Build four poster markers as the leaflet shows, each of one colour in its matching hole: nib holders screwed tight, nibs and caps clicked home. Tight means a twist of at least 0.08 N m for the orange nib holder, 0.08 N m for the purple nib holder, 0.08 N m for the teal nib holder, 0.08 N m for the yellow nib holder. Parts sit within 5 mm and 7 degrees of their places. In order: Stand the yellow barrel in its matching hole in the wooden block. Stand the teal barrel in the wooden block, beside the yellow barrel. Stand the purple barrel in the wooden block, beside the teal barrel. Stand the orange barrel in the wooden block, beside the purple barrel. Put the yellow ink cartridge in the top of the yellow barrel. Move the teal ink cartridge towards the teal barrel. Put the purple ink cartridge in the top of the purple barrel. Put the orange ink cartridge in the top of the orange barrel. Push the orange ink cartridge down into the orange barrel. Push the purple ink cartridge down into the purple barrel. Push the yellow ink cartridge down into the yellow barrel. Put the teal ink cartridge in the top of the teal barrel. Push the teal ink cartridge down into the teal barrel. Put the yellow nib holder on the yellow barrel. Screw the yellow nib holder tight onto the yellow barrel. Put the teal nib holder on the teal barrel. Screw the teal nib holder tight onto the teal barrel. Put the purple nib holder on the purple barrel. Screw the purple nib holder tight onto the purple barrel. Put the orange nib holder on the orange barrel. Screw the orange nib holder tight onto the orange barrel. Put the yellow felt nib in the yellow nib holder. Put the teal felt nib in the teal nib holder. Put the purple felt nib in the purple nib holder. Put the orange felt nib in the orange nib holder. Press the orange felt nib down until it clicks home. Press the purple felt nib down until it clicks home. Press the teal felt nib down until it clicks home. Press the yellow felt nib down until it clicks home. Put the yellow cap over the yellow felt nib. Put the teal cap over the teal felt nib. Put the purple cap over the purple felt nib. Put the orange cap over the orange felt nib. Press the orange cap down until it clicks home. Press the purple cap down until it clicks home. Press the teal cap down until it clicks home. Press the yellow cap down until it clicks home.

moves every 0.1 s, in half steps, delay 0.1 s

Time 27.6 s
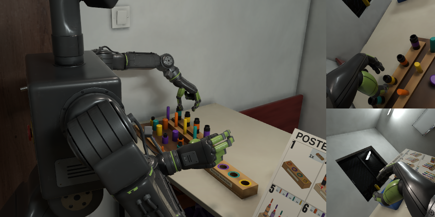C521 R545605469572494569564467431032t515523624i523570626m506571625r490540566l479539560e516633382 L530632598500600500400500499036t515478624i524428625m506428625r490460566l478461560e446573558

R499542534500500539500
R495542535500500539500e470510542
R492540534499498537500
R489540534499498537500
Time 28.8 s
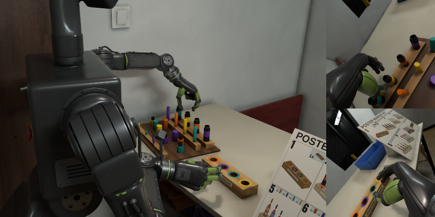C521 R542637483566527570573500431032t515523624i523570626m506571625r490540566l479539560e502637393 L530632598500600500400500499036t515478624i524428625m506428625r490460566l478461560e446573558

hold
hold
R501498497
hold
R499496496
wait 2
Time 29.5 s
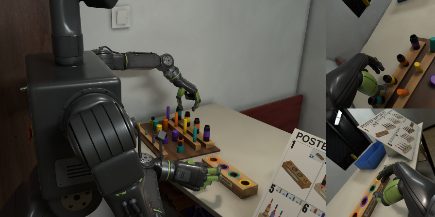C521 R542637482566528570573500431032t515523624i523570626m506571625r490540566l479539560e502637393 L530632598500600500400500499036t515478624i524428625m506428625r490460566l478461560e446573558

hold
L498510497
L498526497
L499534498
L499534498t500495500i500505500m500504500
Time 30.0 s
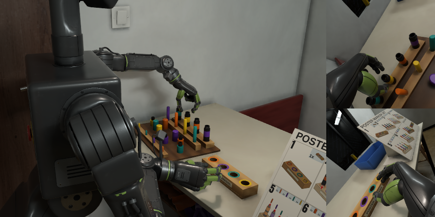C521 R542637482566528570573500431032t515523624i523570626m506571625r490540566l479539560e502637393 L530636598499600500400499499036t515478624i524428625m506428625r490460566l478461560e447575558

L499524498
L499512496t500495500i500505500m500504500
Lt500496500i500505500m500504500
Lt500496500i500505500m500504500
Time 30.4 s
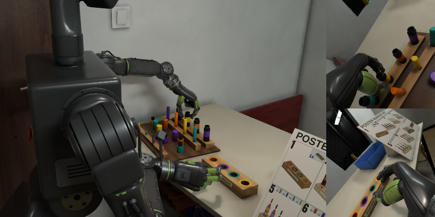C521 R542637482566528570573500431032t515523624i523570626m506571625r490540566l479539560e502637393 L530641598500600500400500499026t515473624i524433625m506432625r490460566l478461560e447577557

R501498497 Lt500496500i500505500m500504500
Lt500496500i500505500m500504500
Lt500501500i500500499m500504500
Lt500499500i500501500m501500500
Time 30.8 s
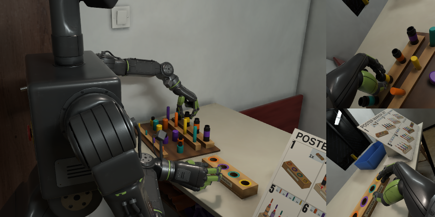C521 R542637482566528570573500432032t515523624i523570626m506571625r490540566l479539560e502637393 L530641598500600500400500499019t515471625i524437626m506436625r490460566l478461560e447577557

L499494498t500493498i499503499m500501499l500500499
L499476498t501487497i499506499m500503499r500500497l501500497
L499454498t501490498
L499426496t501490497i499506498m500504498r500500497l501499497
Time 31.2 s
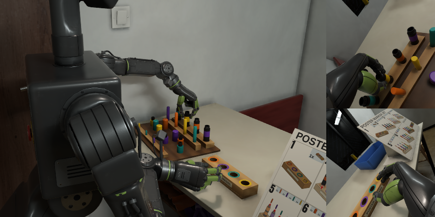C521 R543637482566528570573500431032t515523624i523570626m506571625r490540566l479539560e502637393 L530638599499600499400499499017t515469624i524437626m506436625r490460564l479461558e447575558

L500408490m500505498r500500497l501499497e483464504
L507406468502496499500e478460507
L518420442500494500500m500504499r500500497l500500498
L529442418500492500500r500499497l500500498
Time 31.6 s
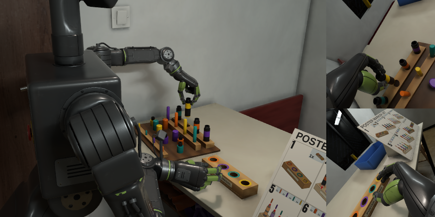C521 R542637482566528570573500432032t515523624i523570626m506571625r490540566l479539560e502637393 L532621594500600500400500497017t515469624i524438625m506437625r490460561l479460555e442568559

L532462405500492500500t502488497i499507498m500505498l500500498
L534478397500492500500t502487497r500499498l500499498
L534488394498492501500t502486496i499508498m500506497r500499498
L536494393498492501500l500499499
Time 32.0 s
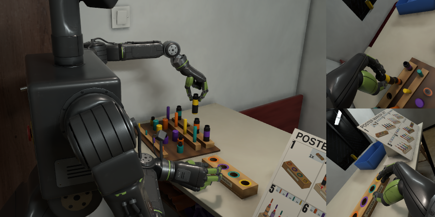C521 R543637482566528570573500431032t515523624i523570626m506571625r490540566l479539560e502637393 L539614574500600500400500492017t515469624i524438625m506437625r490459558l479459552e441566559

L536498396500492500500r500499499l500499499e526492499
L537500395500492500500
L536502396500492500500
L534508394498492501500r499499499
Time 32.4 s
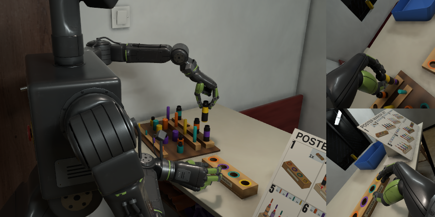C521 R543637482566528570573500431032t515523624i523570626m506571625r490540566l479539560e502637393 L547614552499600500401499486016t515469624i524438626m507437625r490458557l478458551e449565559

L533510395498492501500
L534510397500492500500
L536510396500494500500
L536514396500494500500t501491498i498506498m499503499e572508475
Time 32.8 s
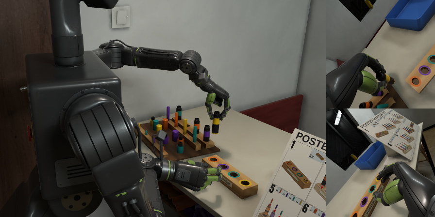C521 R543637482566528570573500431032t515523624i523570626m506571625r490540566l479539560e502637393 L554617530498600500402498480016t515469624i524438626m507437625r490457556l478458551e463568555

L536516396500492500500e578504469
L536518396499492498500
L534520397500492500500m500503499
L533520400502492499500
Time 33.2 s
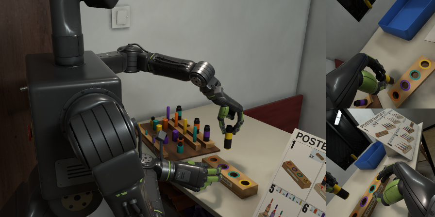C521 R543637482566528570573500431032t515523624i523570626m506571625r490540566l479539560e502638393 L562621508498600500403498475017t515469624i524438625m506437625r490457556l478458551e480570547

L532526401500492500500
L531530406500492500500e567516442
L527532419500494500500t502489497m500504499
L517532447i499507498
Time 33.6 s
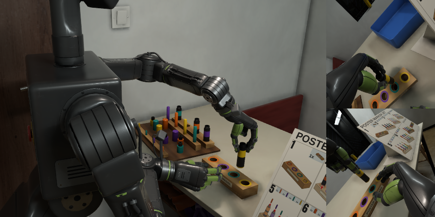C521 R543637482566528570573500431032t515523624i523570626m506571625r490540566l479539560e502637393 L569627488498600501405498469017t515469624i524438625m506437625r490457556l478458551e495574535

L506532474500498500500
L502518492t501489497
L499504498
Lt501488497
